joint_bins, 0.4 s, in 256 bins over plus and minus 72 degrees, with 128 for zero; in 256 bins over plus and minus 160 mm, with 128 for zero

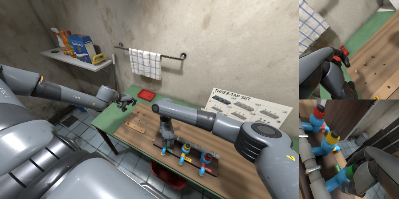R joints 78 9 -87 76 107 -99 -132, 408 74 112, 0 2 -100, -83 -56 -1, 36, tips 16 20 123, 26 73 125, 6 72 124, -14 43 56. L joints -10 117 -34 125 17 -11 86, 456 386 181, 1 0 -100, -99 16 -1, 22, tips 18 -20 108, 26 -73 109, 6 -44 75, -13 -40 66. Torso joints 744. Base. Camera 122 40 703, 63 35 -70, 48 -88 0

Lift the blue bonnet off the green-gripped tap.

129 130 130 131 129 127 130 57 128 128 128 128 128 128 128 128 128 128 128 128 128 128 128 128 128 128 128 58 128 128 128 128 128 128 128 128 128 128 128 128 128 128 128 128
